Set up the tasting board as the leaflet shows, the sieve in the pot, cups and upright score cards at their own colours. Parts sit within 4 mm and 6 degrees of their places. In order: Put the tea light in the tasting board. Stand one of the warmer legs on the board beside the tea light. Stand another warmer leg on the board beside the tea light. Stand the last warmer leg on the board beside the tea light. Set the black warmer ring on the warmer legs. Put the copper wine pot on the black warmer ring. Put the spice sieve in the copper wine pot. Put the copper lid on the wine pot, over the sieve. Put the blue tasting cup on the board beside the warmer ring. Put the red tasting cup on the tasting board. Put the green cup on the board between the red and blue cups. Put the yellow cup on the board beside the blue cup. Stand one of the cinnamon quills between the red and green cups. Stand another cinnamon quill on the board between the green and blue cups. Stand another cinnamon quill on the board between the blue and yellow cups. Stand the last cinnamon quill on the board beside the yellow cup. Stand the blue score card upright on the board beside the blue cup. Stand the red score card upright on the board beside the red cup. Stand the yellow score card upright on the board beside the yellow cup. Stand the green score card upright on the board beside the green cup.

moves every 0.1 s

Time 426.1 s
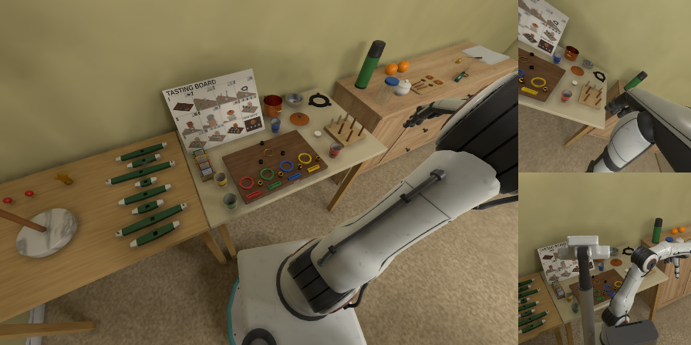C555 R640624372500600499483501599136t521485675i530648677m506649678r482650673l460647646e566535288

R499499499
R499501499
R499506500e500507500
R499512500e500514500
R499518499e500519500
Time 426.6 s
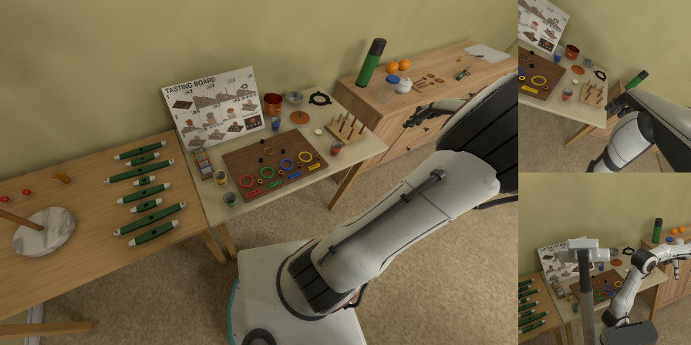C554 R643624376499600499483501599136t521485675i530648677m506649678r482650673l460647646e568533292

R499522499e500520500
R499525499e501521501
R499522500e501520500
R499520500e500520500
R499518500e500520500
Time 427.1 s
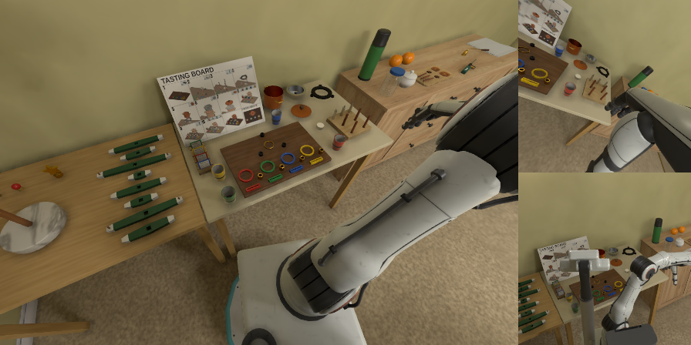C555 R639630368500600499484501599136t521485675i530648677m506649678r482650673l460647646e565537285

R499517499e499520500
R499519499e500520500
R499519499e500520500
R499520500e500520500
R499518500e500520500
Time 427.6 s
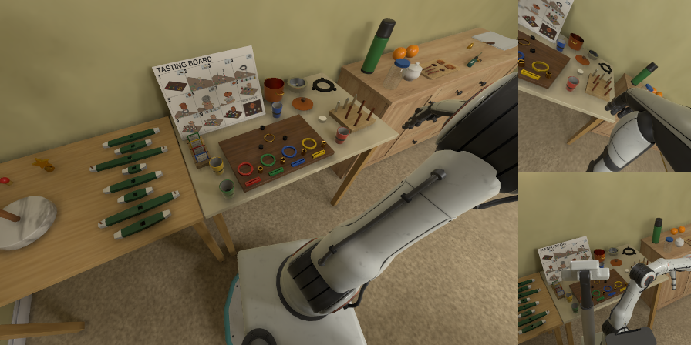C554 R638632375500600499482501598136t521485675i530648677m506649678r482650673l460647646e565540290

R499519500e500520500
R499519499e499520500
R499518499e499520500
R499515499e499520499
R499510500e499516499
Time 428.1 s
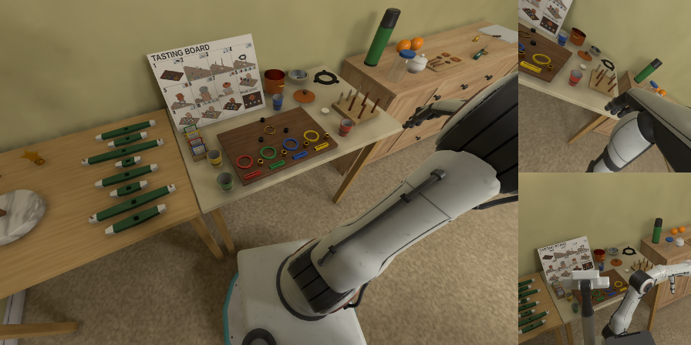C555 R638630370499600499484501599136t521485675i530648677m506649678r482650673l460647646e563539287

hold
hold
hold
hold
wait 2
Rr500498500
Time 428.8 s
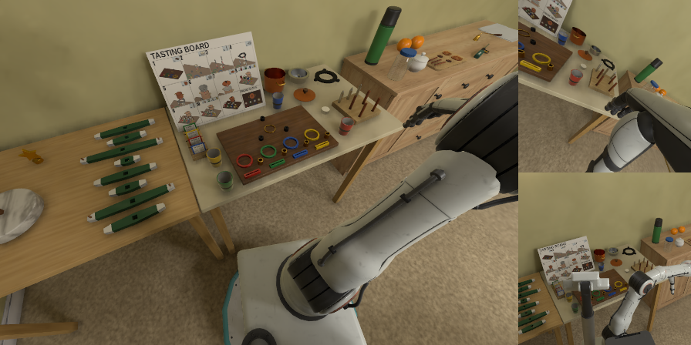C555 R640628370500600499484501599136t521485675i530648677m506649678r482650673l460647646e566539286

Ri502500500m501500500r500472500l501489505
Ri503500500m502500500r501427480l505450508
Ri503500500m503500500r503415438l510415480
Rr503448428l509427439
Rr502485454l506467439
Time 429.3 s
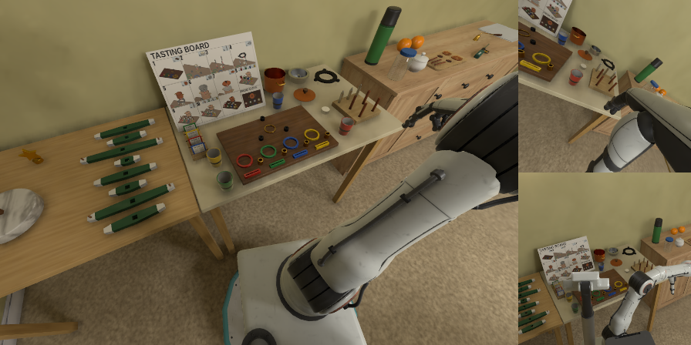C555 R640628370500600499484501599136t521484675i533648677m509649678r485557613l470557622e566539286

Rr501499487l500498464
Rr501500497l500501492
Rr500500497l501500497
Rr500500497l500500498 B503496500
Rr500500497l500500498 B508488500
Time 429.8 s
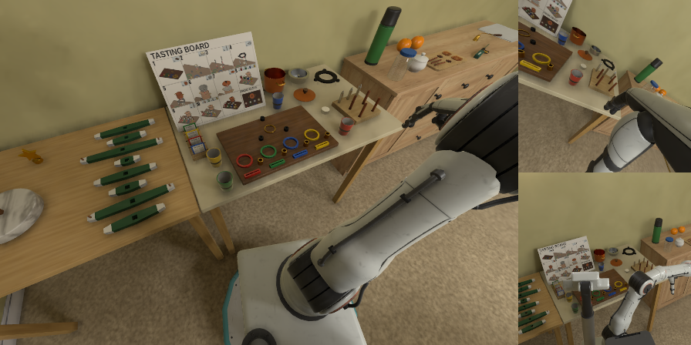C555 R641628370500600499484501599136t521484675i533648677m509649678r486556597l470554587e566539287

Rl500501498 B515479500
Rr500501498 B520471500
B525465500
B529459500
B533453499
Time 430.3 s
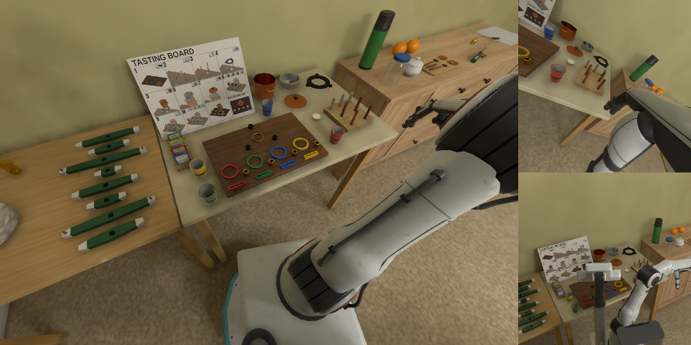C555 R643624373500600499483501599136t521484675i533648677m509649678r486557594l470555585e569535288

B536449499
B537447500
B538445500
B538446500
B537447500
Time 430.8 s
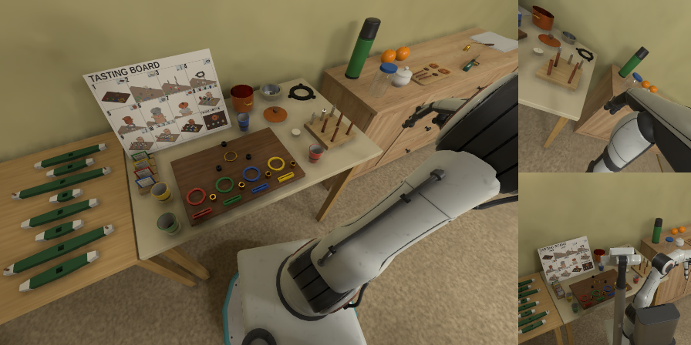C555 R644626372500600499484501599136t521484675i533648677m509649678r486557594l470555585e568537289

B535450500
B532454500
B529459499
B524465499
B519472500
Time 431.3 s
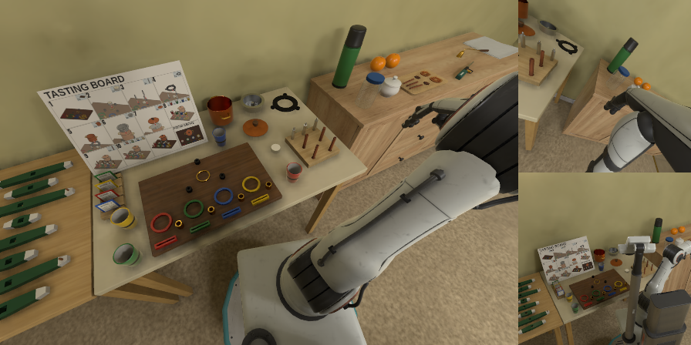C555 R643627372499600499483501599136t521484675i533648677m509649678r486557594l470555585e570537289

B514481500
B508490500
hold
hold
hold
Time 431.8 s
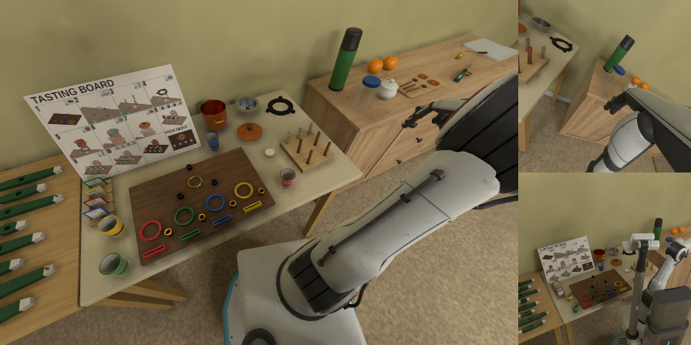C555 R638628371499600499484501599136t521484675i533648677m509649678r486557594l470555585e563539287

hold
R499490500
R494480500500499500500t500503501i500494501m500497500
R478480501500496500500t500508501i500489501m500492500
R461489503500493500500t500512501i500487500m500488500
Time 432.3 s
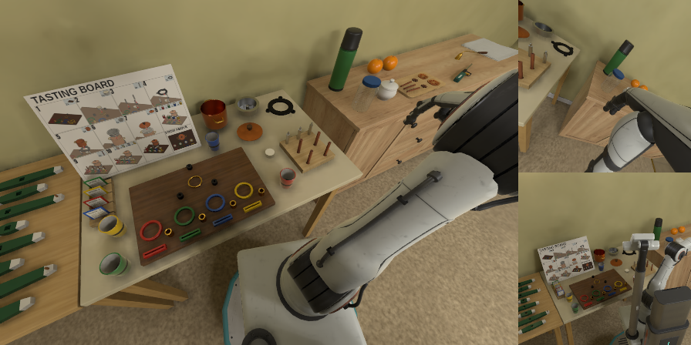C555 R634622371499600499481501598133t521488676i533641678m509645678r486557594l470555585e560537286

R451495504500491500500t500511500i500489500m500488500
R446499504500491500500t500511500i500489500m500488500
R446501504500490500500t500512500i500488500m500488500
R446501504500490501500t500513500i500488500m500488500
R446501504499490501500t500512500i500488500m500488500
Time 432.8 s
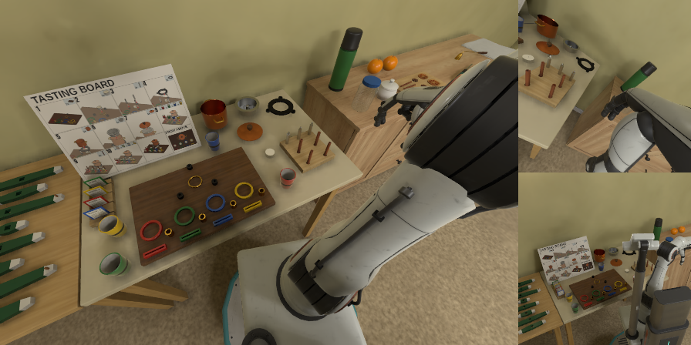C555 R606622374501600499464501593093t521509677i533621678m509625678r486557594l470555585e546532280

R446501504499490501500t500511500i500488500m500488500
R446501504500490501500t500510500i500488500m500488500
R446502504500490501500t500510500i500495500m500488500
R447502504500491501500t500510500i500495500m500495500
R446502504500491501500t500508500i500496500m500495500
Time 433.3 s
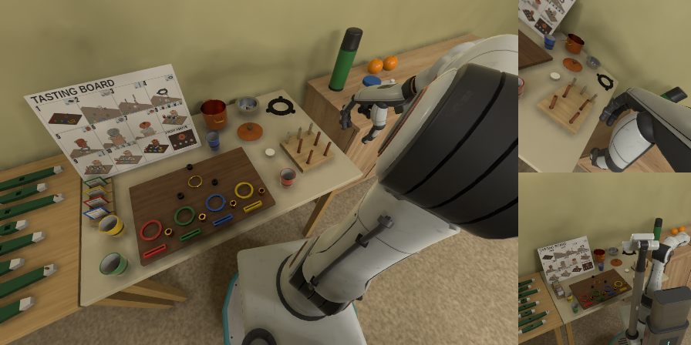C555 R580623376502600499449502586062t521524677i533607678m509607678r486557594l470555585e536530273

R446501504500490501500t500504499i500495499m500496499r500500498l500500499
R446501504500490502500t500499500i500499500m500498500r500500499l501500500
R447501504500490502500t500503500i500498500m500498500l501500500
R447501504501490501500t501511499i500495500m500495499r500501497l500501497
R447502504501491501500t500501500i501500500m500499500r499500500l499500500
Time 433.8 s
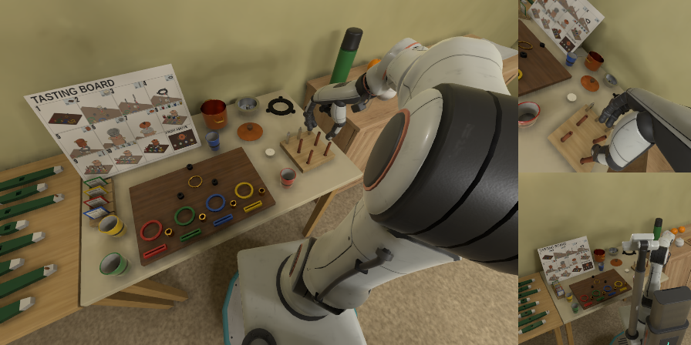C555 R551623378503600499434503575050t522531676i533601678m509603678r486557593l470555584e532530268

R447502504500491501500i500503500m500502500r500500501l500500501
R447503504500490502500i500504500m500503501
R447506504501490502500r500500501
R451515503501491502500
R457525503500492501500
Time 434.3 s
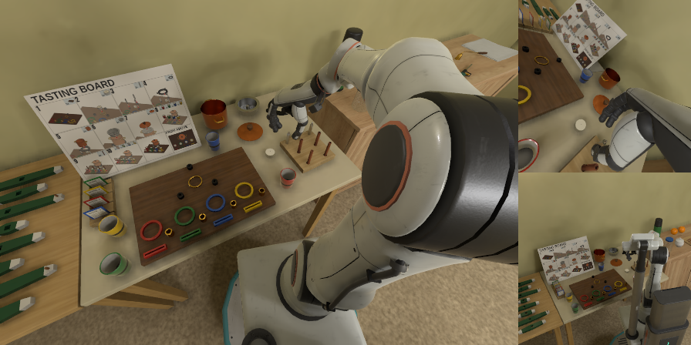C555 R519628381503600499420503560052t521530676i533603678m509603678r486557594l470556584e531530269

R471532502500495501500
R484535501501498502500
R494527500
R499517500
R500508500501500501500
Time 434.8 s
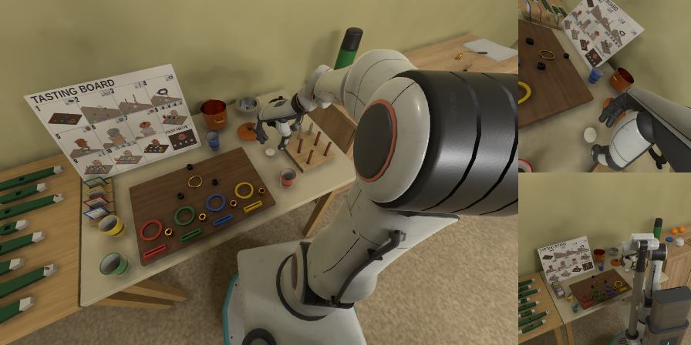C555 R511642381503600499417503556052t521530676i533603678m509603678r486557594l470556584e532530276

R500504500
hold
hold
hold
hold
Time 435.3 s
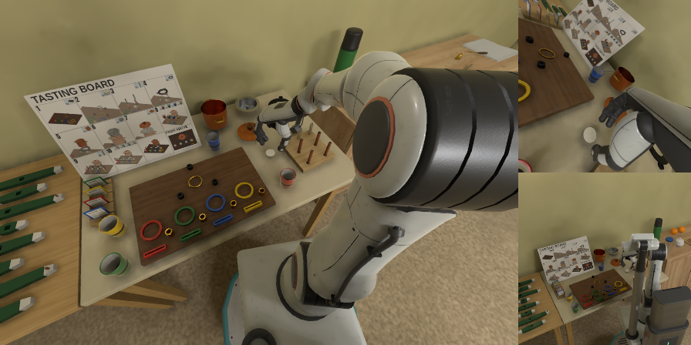C555 R511644382502600499417502556052t521530676i533603678m509603678r486557594l470556584e532531277

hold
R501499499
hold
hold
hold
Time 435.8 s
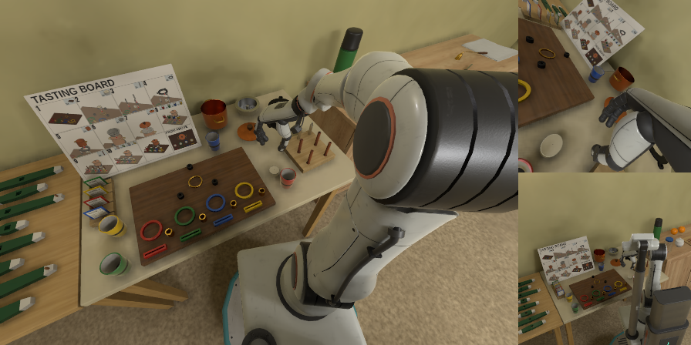C555 R511643381502600500417502556052t521530676i533603678m509603678r486557594l470556584e532531276

hold
R500497490
R499495479
R499494470500499501500
R499496467499499501500
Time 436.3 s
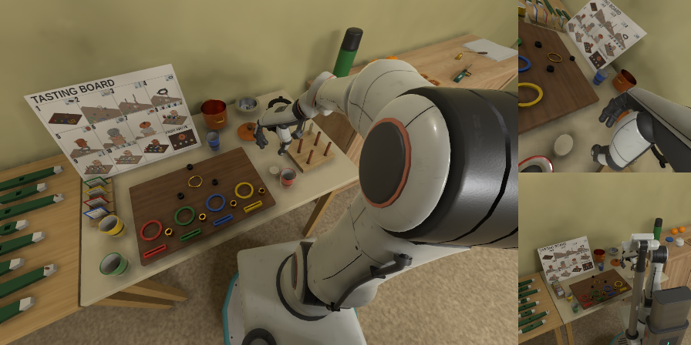C555 R510642374501600500417501556052t521530676i533603678m509603678r486557594l470556584e531530268

R499503476
R500508489
R501508498
R501505500
hold
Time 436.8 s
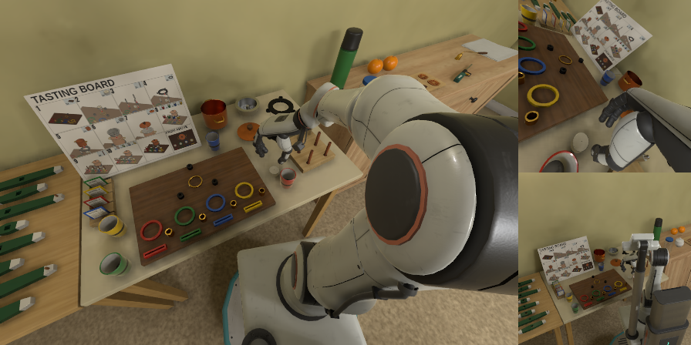C555 R510645367501600499417501555052t521530676i533603678m509603678r486557594l470556584e531530264

hold
hold
R500494499
R500488499
R500488500
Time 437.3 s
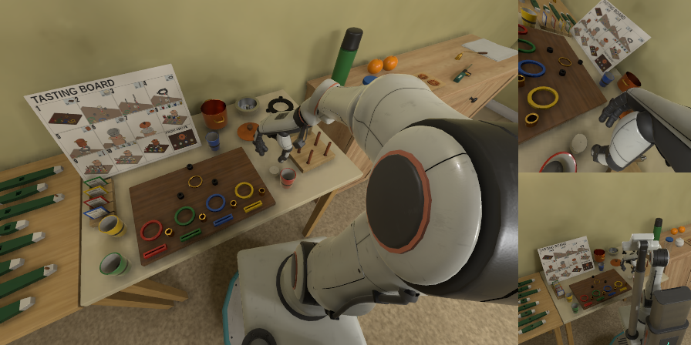C555 R510642367501600499417501555052t521530676i533603678m509603678r486557594l470556584e531530263

R500492500
R500495500
hold
R501498500
hold
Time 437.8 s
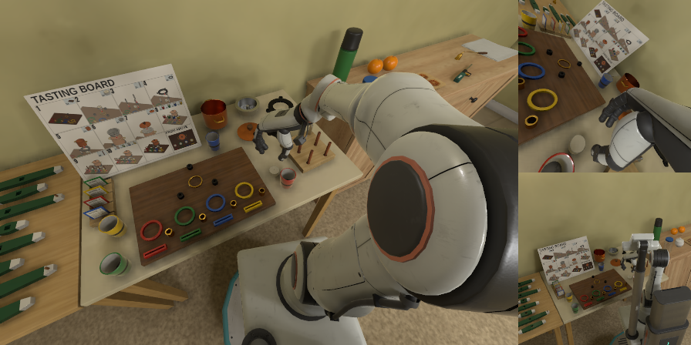C555 R510640367501600499417502555052t521530676i533603678m509603678r486557594l470556584e531530262

hold
hold
B498496500
B493485500
R501500499500500501500 B487471500
B482461500
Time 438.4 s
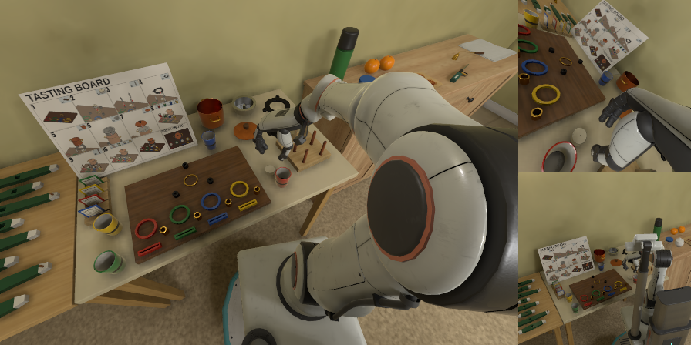C555 R512639368501600499417502555052t521530676i533603678m509603678r486557594l470556584e532529262

B482460500
B485466500
B491479500
hold
hold
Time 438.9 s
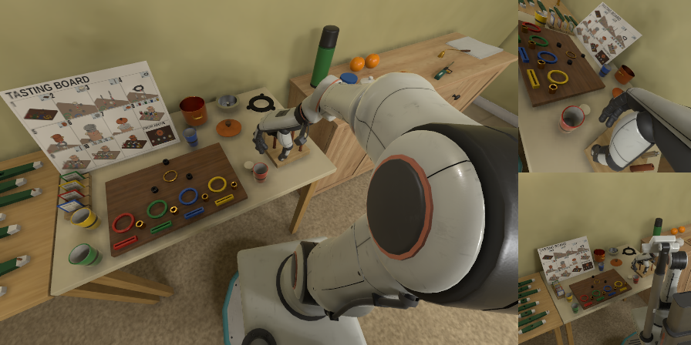C555 R508643369500600499417500555052t521530676i533603678m509603678r486557594l470556584e529533263

hold
hold
R501499500
hold
hold
R500490500
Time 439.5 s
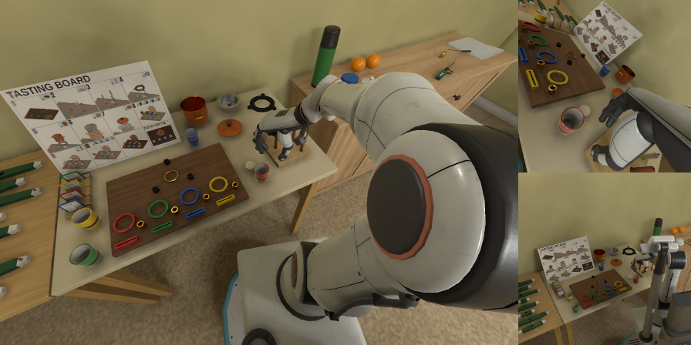C555 R508638370500600499417501555052t521530676i533603678m509603678r486557594l470556584e529528265

R499479499500502500500
R496474498500507500500
R492477498500513500500
R489488497500516500500
R488498497500518500500
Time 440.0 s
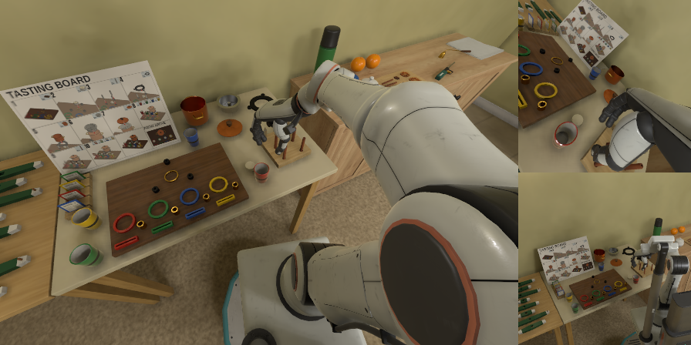C555 R505627370500600499428501569052t521530676i533603678m509603678r486557594l470556584e529529254

R488503497500518500500
R488503496500518500500
R489503496500518499500
R489503497501517499500
R489502498501516500500
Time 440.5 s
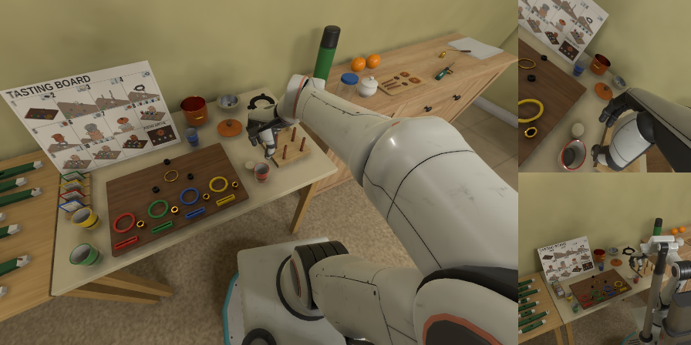C555 R499629368501600498453502588052t521530676i533603678m509603678r486557594l470556584e534532246

R490502498501515500500
R490502498501515500500
R490502497500516500500
R490502497500516500500
R489504498500516500500
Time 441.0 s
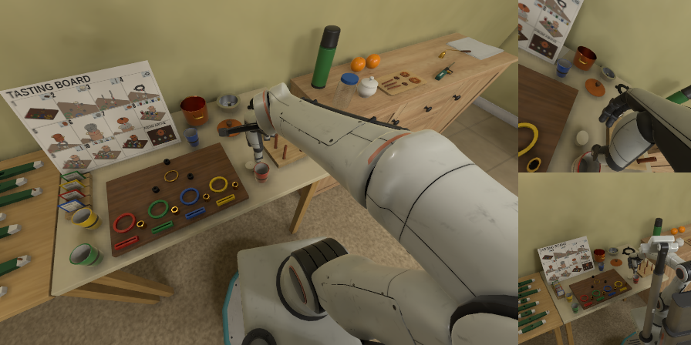C555 R494630367500600499481501598052t521530676i533603678m509603678r486557594l470556584e539532245

R489506498500517500500
R491515499501514500500
R494526499501510500500
R497526499500506500500
R499518499
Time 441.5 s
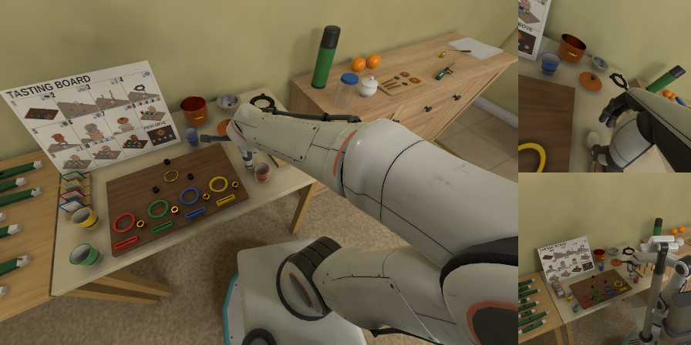C555 R489640366500600499507500600052t521530676i533603678m509603678r486557594l470556584e540530254

R500508500
R501504500500500500500
hold
hold
hold
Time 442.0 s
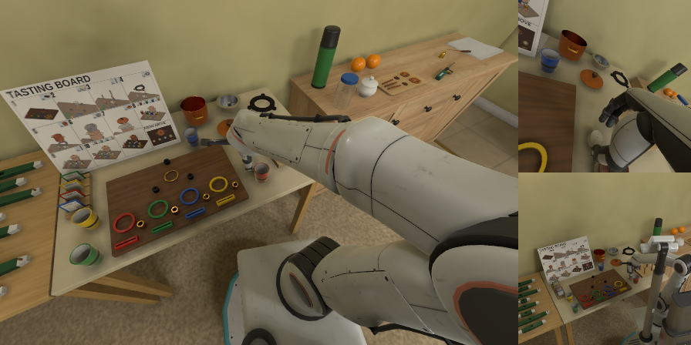C555 R489642366500600499507501600052t521530676i533603678m509603678r486557594l470556584e539530255

R500508498500499499500
R500515497
R501516498
R501511499
R501507499
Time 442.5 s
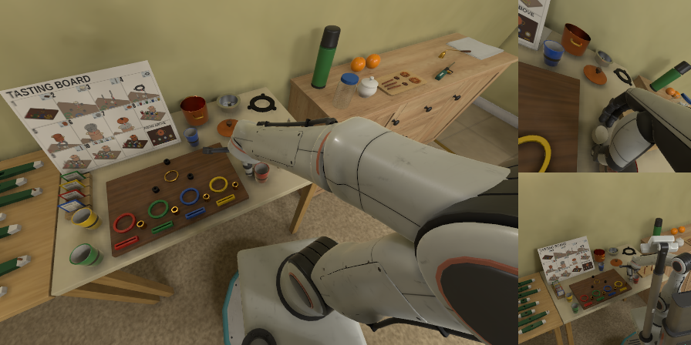C555 R489649365501600499506500600052t521530676i533603678m509603678r486557594l470556584e537529258

hold
R501503500t500505500i500496500m500495500
hold
Rm500495500
Ri500496500m500495500
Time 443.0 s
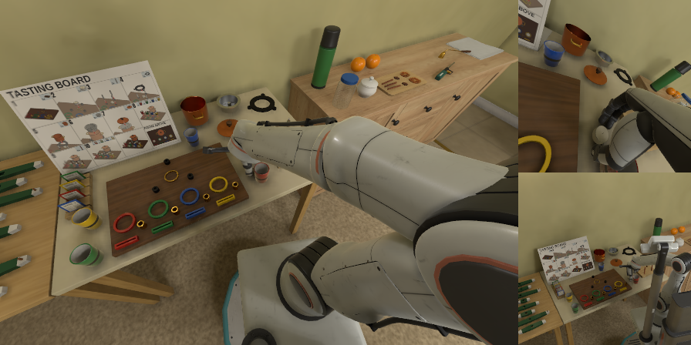C555 R488649366501600499506501600046t521531677i533600678m509598678r486557594l470556584e537529258

Rt501505500m500495500
Rt501505500i500496500m500495500
Rt501506500i500496500m500495500
Rt501506500i500496500m500495500
Rt501507500i500496500m500495500
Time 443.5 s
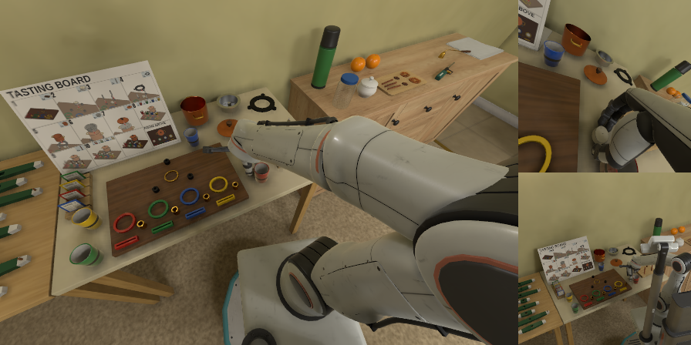C555 R488649365501600499506501600037t521533677i533594678m509589678r486557594l470556584e537529258

Rt501508499i500496500m500495500
Rt501509499i500496500m500495500
Rt501505499i500496500m501500500
Ri500496500
Ri500496500
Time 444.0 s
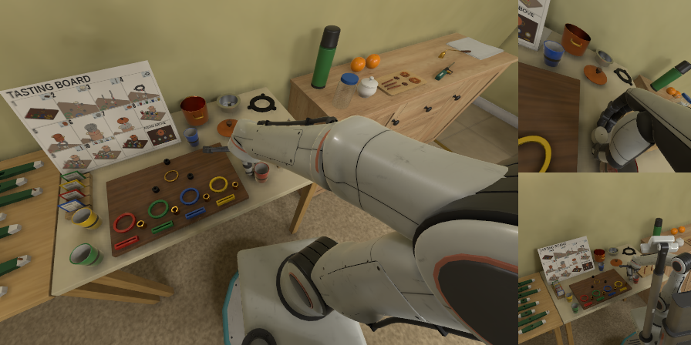C555 R488649366501600499506501600033t521534677i534589678m509587678r486557594l470556584e537529258

Rt501506499i500499500m500498499
R501504499t501511498i500498499m499495498r500500498l500500498
Rt501516497i499496498m499493497r500500496l501500496
Rt501517497r500500496l501501496
Ri499495499r500500496l501501496
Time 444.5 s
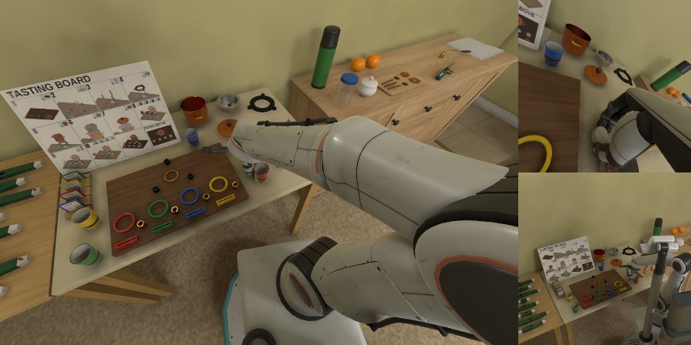C555 R488649365501600499506501600030t520535677i533588678m509585677r486557590l470556580e537529258

Rr500500496l501501497
Rt502515497r500501496l501501497
Rr500501496l500501497
hold
R501498500r500501496l500501497
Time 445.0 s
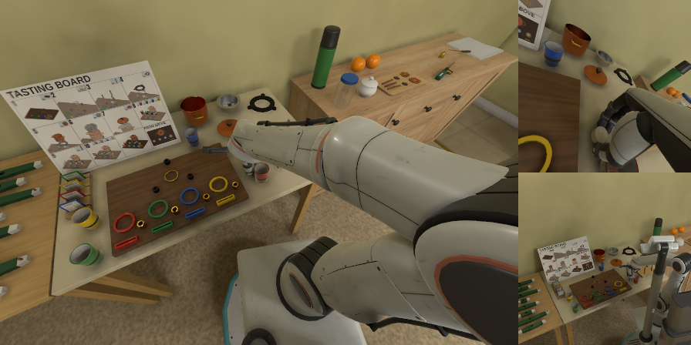C555 R488649365501600499506501600030t521535677i534588678m509585677r486558584l470558576e537529258

R499487500
R492474498501497499500t502513497m500495498r499501497l500501497
R481467496500493500500t501511498i499495498m500496499r499502498
R468471495500489500500t501512497
R457482493500485500500t501513497i499494498m500494498r500502499
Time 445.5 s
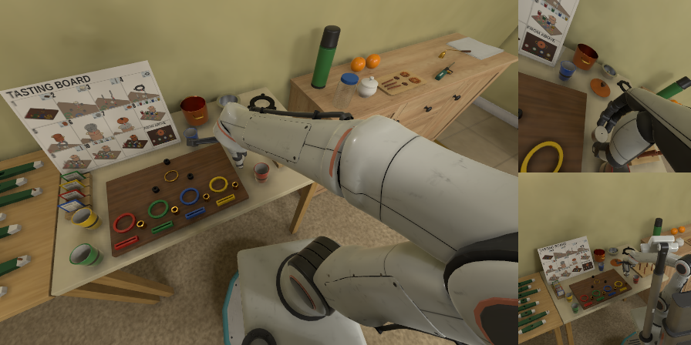C555 R480636364502600500496500600030t521536677i534589678m509586678r486560580l469559572e541530255

R451491492499483500500t501514497i499493498
R449494491499483501500
R449494491500483501500
R449494491500482501500
R449494491499482502500
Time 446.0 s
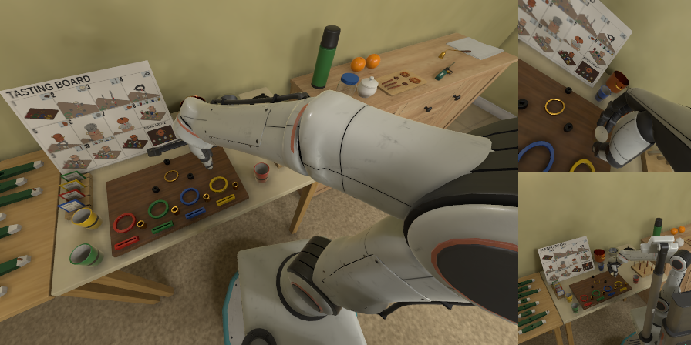C555 R450632359504600501462500592029t521537677i534589678m509586678r486561580l469559572e536528264

R450494491499483502500
R450495491500483502500
R449497491500483502500
R457506493499485502500
R470517495500489502500
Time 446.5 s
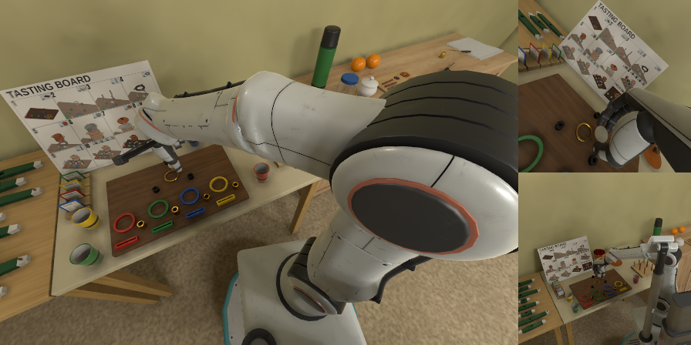C555 R425633355504600501436501577029t521537677i534589678m509586678r486561580l469559572e525528274

R483521497500494502500
R493517498
R499511499
R501505500
R501502500t501509498i499495498m500495498
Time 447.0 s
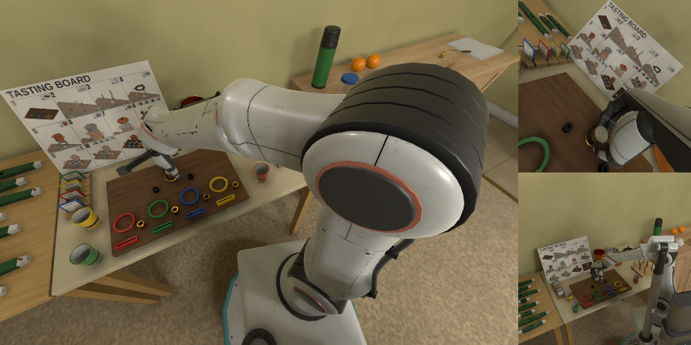C555 R421640354502600501434500575029t521537677i534589678m509586678r486561580l469559572e520529277

hold
hold
Ri499495499
hold
R501500500499499501500
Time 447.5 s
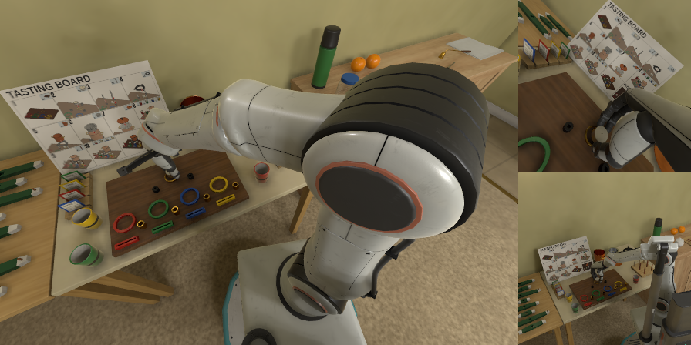C555 R421641354502600501434500575030t521536677i534589678m509586678r486561580l469559572e520529277

R502501500498499501500
R502502500
R501502500
R501503499
R501504499
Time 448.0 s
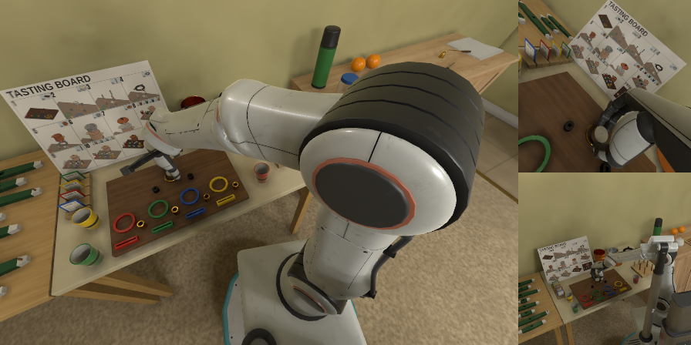C555 R421642354501600500433501574030t521536677i534589678m509586678r486561580l469559572e520529278

R501499500t500512498i499494499
hold
hold
hold
hold
hold
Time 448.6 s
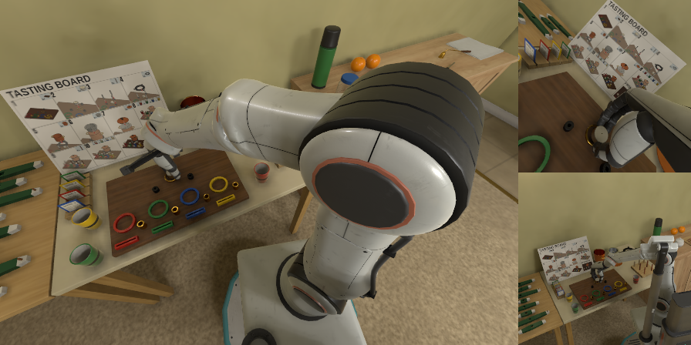C555 R421642354501600500433501574030t521536677i534589678m509586678r486561580l469559572e520529278

R501497499t501510498i499495498m500496499
R501496499
R501496500
R501497500
hold
